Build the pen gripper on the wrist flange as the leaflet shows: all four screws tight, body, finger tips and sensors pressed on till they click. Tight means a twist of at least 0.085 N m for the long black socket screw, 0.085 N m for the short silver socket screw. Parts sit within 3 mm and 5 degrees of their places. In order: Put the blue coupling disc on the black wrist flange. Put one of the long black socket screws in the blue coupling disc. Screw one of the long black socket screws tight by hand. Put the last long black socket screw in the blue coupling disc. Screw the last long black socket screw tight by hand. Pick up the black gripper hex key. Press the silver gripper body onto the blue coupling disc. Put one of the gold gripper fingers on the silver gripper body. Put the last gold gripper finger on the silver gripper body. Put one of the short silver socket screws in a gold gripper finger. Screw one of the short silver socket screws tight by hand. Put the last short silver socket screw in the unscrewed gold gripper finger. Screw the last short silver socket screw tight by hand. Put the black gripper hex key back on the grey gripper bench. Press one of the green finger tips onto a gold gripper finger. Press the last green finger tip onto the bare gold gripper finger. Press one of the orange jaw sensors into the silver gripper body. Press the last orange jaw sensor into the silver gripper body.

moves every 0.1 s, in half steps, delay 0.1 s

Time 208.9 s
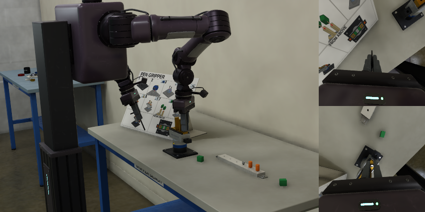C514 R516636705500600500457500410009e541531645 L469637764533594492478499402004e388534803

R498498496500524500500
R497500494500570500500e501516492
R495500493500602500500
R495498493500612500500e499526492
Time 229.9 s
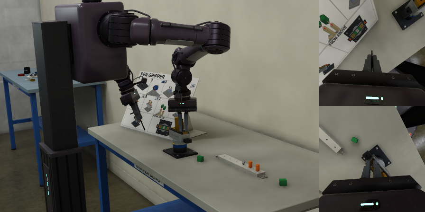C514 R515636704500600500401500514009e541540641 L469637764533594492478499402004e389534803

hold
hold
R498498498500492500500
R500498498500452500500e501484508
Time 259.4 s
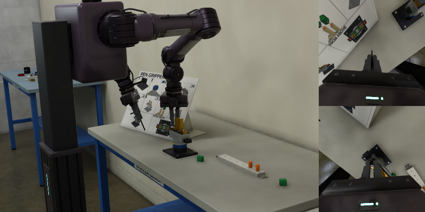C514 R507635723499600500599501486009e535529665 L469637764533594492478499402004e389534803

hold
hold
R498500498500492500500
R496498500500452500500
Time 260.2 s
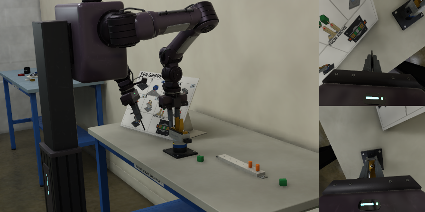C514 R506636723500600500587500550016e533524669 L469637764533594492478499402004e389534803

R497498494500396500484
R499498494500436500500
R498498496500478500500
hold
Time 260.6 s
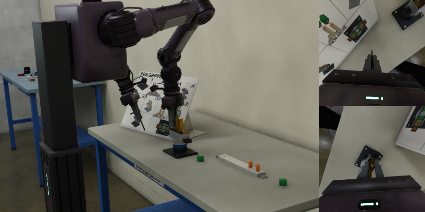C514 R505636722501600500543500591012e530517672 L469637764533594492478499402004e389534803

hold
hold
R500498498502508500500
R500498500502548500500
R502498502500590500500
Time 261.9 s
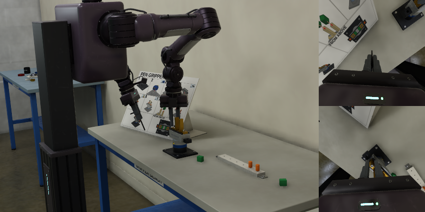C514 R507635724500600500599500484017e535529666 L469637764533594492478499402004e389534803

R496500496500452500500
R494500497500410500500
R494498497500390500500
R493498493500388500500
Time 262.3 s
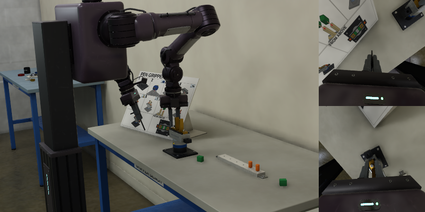C514 R506636724500600500598500520016e534526667 L469637764533594492478499402004e389534803

R495498493500388500500
R497498494500396500484e482462522
R499498494500436500500
R498500496500478500500
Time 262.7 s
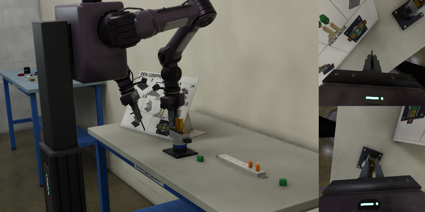C514 R505636723500600500551500586016e531518672 L469637764533594492478499402004e389534803

hold
hold
R500498498
R500498498500508500500
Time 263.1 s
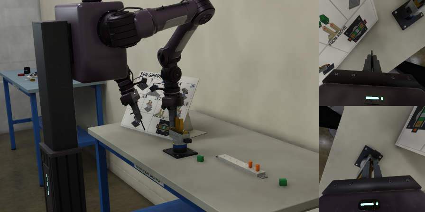C514 R505636723500600500542500591009e530517672 L469637764533594492478499402004e389534803

R502498500500548500500
R502498502500590500500
R504498500500608500500
R504498500502612500500
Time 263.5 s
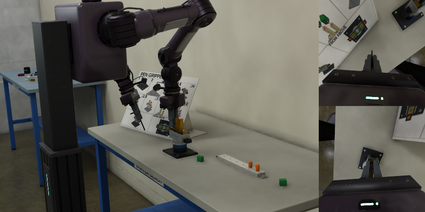C514 R505636723500600499564500577009e532520670 L469637764533594492478499402004e389534803

R506498499500612498500
R504498498500604498514
R502498498500564500507
R500498498500522500500
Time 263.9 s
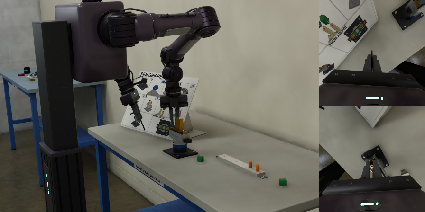C514 R507636723500600500600500494009e535529666 L469637764533594492478499402004e389534803

hold
hold
hold
hold
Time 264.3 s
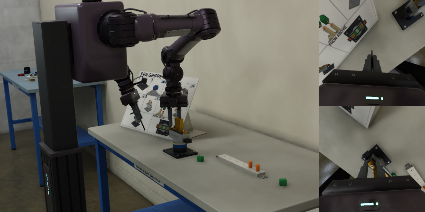C514 R507636724500600500599500484023e535530666 L469637764533594492478499402004e389534803

hold
R498500496500492500500
R496500498500452500500
R494498497500410500500e490466519
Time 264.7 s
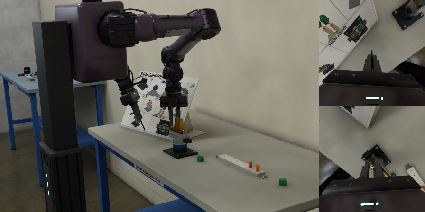C514 R507636723500600500599500487016e535529666 L469637764533594492478499402004e389534803

R494498495500392500500
R494498495500388500500
R493498493502388500500
R497498492502396500484
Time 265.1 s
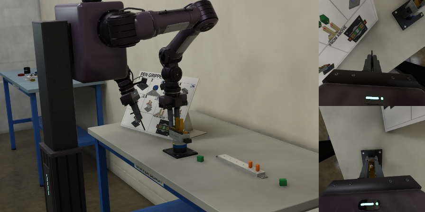C514 R506636723500600499587500550016e532522670 L469637764533594492478499402004e389534803

R499498494500436500500
R498498496500478500500
R498500498
hold
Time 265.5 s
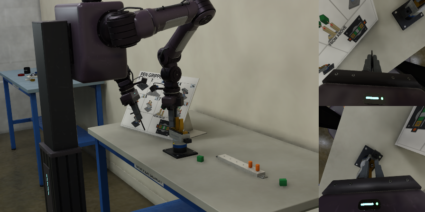C514 R505636723500600500542500591016e531517672 L469637764533594492478499402004e389534803

hold
R500500498500508500500
R500500500500548500500
R502500502500590500500
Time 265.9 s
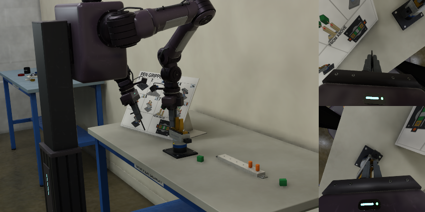C514 R505636723500600500544500590009e531518672 L469637764533594492478499402004e389534803

R504500502500610500500e511536487
R504500500502612500500
R504500498502612500500
R504500498500604500500
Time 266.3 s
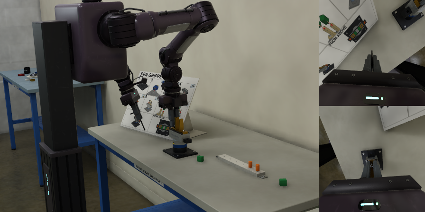C514 R506636723500600500594500534009e533525668 L469637764533594492478499402004e389534803

R502500498500564500500
R500500498500522500500
hold
hold
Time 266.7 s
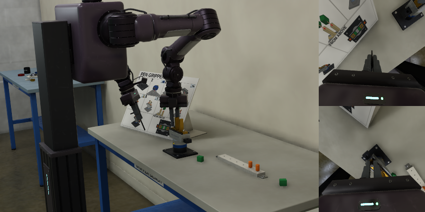C514 R507636723500600500599500484009e535530666 L469637764533594492478499402004e389534803

R500500498500500500514
R500500498500500500508
hold
hold
hold
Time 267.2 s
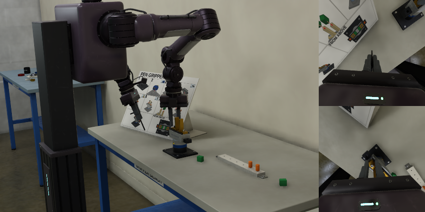C514 R507636723500600499599500484023e535530666 L469637764533594492478499402004e389534803

hold
hold
hold
R498498498502474500500
R496498498502428500500e493474513
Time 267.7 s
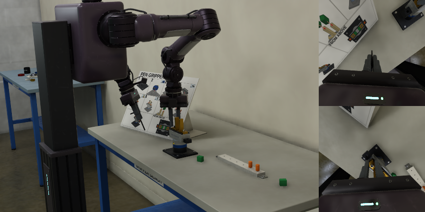C514 R507636723500600499599500484017e535530666 L469637764533594492478499402004e389534803

R492498495500398500500
R492498495500390500500
R494498495500388500500
R495498493502388500500
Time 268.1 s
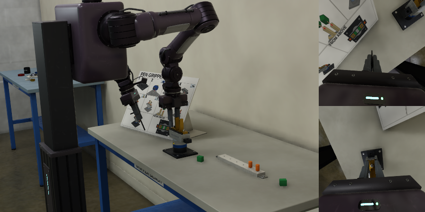C514 R506636723500600500587500550017e533523669 L469637764533594492478499402004e389534803

R497498494502414500484
R498500496500460500500
hold
R500498498500500500500
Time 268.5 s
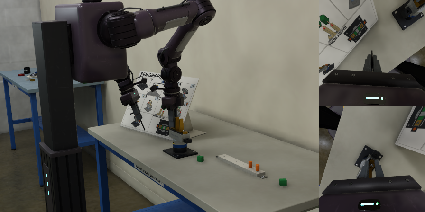C514 R505636723500600500542500591017e531518672 L469637764533594492478499402004e389534803

hold
hold
R500498500500526500500
R502498500500572500500e509520491
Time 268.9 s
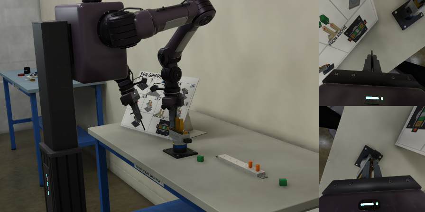C514 R505636722500600500542500591009e531518672 L469637764533594492478499402004e389534803

R504498502500602500500
R504498502500610500500
R504498500502612498500
R506498499502612498500
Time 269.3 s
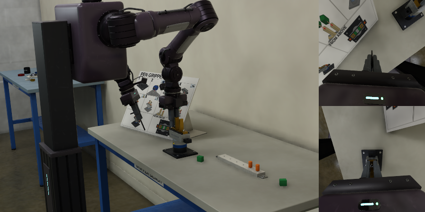C514 R506636723500600499590501544009e533524669 L469637764533594492478499402004e389534803

R504498498500586500514
R502498498500540500507
hold
hold
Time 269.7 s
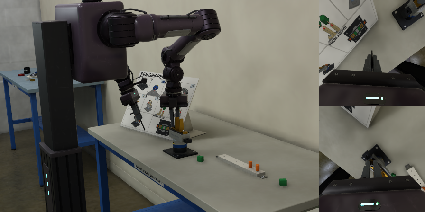C514 R507636723500600500599500484009e535530665 L469637764533594492478499402004e389534803

hold
R498498498500500500500
R496500496500474500500
R494500495500428500500e492474515
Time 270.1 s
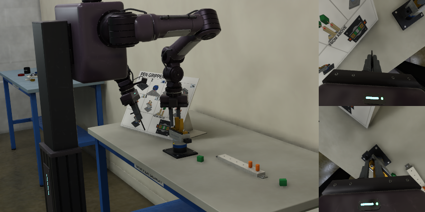C514 R507636724500600500599500484016e535530665 L469637764533594492478499402004e389534803

R492498497500398500500
R492498497500390500500
R494498495500388500500
R495498493502388500500
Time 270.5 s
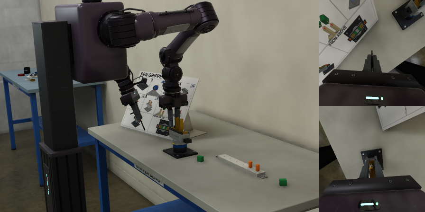C514 R506636723500600499587500550016e533523669 L469637764533594492478499402004e389534803

R497498494502414500484
R499500494500458500500
hold
hold
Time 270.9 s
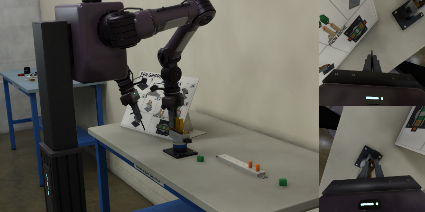C514 R505636723500600500542500591016e531518672 L469637764533594492478499402004e389534803

hold
hold
R500498500500526500500
R502498502500572500500e507520495
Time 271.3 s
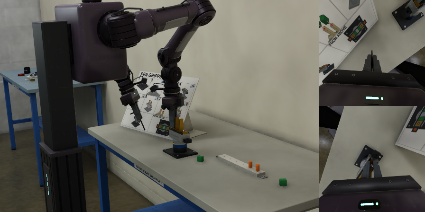C514 R505636723500600500545500590009e531518672 L469637764533594492478499402004e389534803

R502498502500602500500
R504498502502610500500
R504498500502612500500
R506498501500612500500
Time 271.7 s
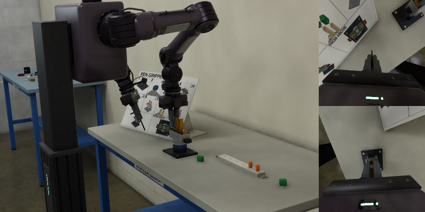C514 R506636723500600500594500534009e533524669 L469637764533594492478499402004e389534803

R504498498500586498514
R502498498500542498507
hold
hold
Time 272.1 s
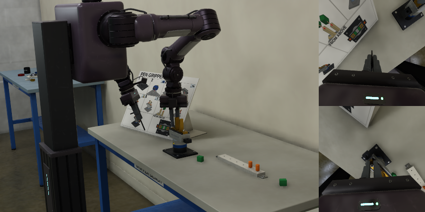C514 R507636723500600499599500484010e535530666 L469637764533594492478499402004e389534803

hold
hold
hold
hold
R498498498502474500500
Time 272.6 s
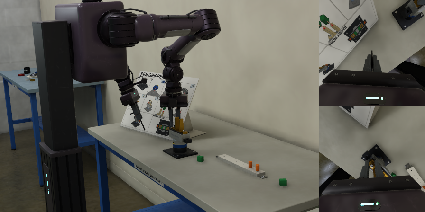C514 R507636723500600499599500484016e535530666 L469637764533594492478499402004e389534803

R494498497502428500500e493476513
R492500497500398500500
R494500495500390500500
R495498493500388500500
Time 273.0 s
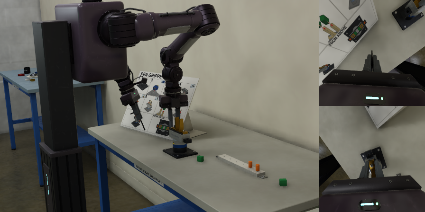C514 R506636723500600500595500530016e534525668 L469637764533594492478499402004e389534803

R495498493500388500500
R497498494500414500484e484468518
R496498496500460500500
R498498498500490502500
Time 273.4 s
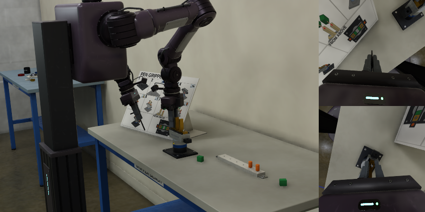C514 R505636723501600500546500589016e531518672 L469637764533594492478499402004e389534803

hold
hold
hold
R502500498500526498500
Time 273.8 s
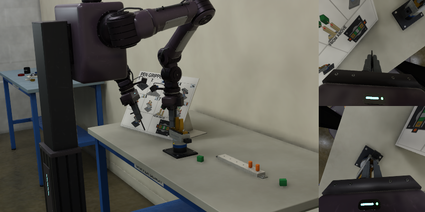C514 R505636723500600500542501591009e530517672 L469637764533594492478499402004e389534803

R504500500500572498500
R504500500500602500500
R506500501502610500500
R506500499500612498500
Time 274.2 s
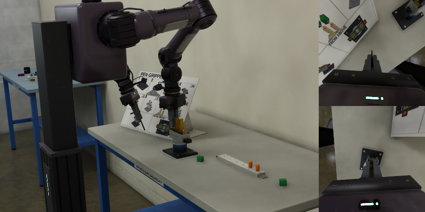C514 R505636723500600500579501562009e532522670 L469637764533594492478499402004e389534803

R506500499500612498500
R504500496500586500514
R502500496500542500507
hold
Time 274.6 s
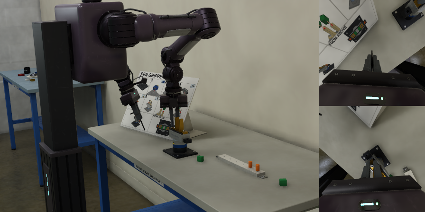C514 R507636724500600500599500489009e535530665 L469637764533594492478499402004e389534803

hold
hold
hold
R496498498500474500500
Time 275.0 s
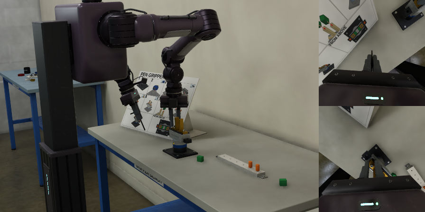C514 R507636723500600500599500484016e535530665 L469637764533594492478499402004e389534803

R494498497500428500500e490472519
R492498497500398500500
R492498497502388500500
R494498495502388500500
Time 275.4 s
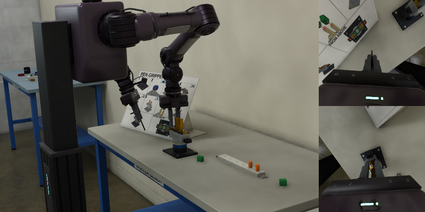C514 R506636723500600500598500520016e533525668 L469637764533594492478499402004e389534803

R497498494500388500500
R497498494500412500484
R496498496500458500500
hold
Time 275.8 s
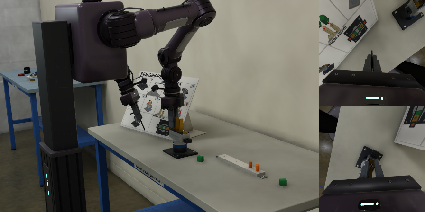C514 R505636723500600500546500589016e531518672 L469637764533594492478499402004e389534803

hold
R500500498
hold
hold
hold
